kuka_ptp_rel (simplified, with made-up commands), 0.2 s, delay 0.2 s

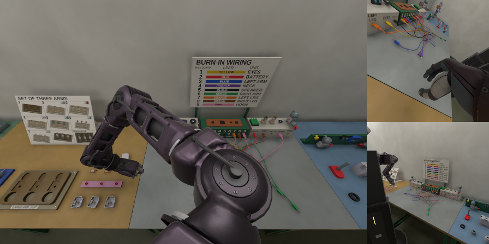R joints 89 22 -137 80 -68 79 25, 417 -196 112, 4 -10 -99, -91 -42 0, 26, tips 13 20 104, 20 59 105, 5 59 105, -8 33 55, -18 33 50. Torso joints 751. Base. Head -60 46. Camera 92 -71 713, 35 -60 -72, -87 -50 0

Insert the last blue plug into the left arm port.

PTP_REL {A1 0.53, A2 2.54, A3 -0.59, A4 1.82, A5 -0.37, A6 -0.78, A7 0.44}
GRIP(26.2)
